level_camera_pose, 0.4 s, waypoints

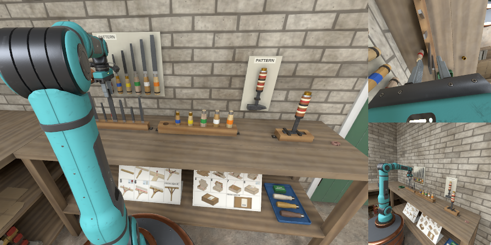R -409 293 844, 0 100 0, -10 0 -99, 34. Camera 507, -1 49 87, 100 1 0
R398573461500600500490500401034

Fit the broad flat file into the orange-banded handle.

R398574461500600500490500401000
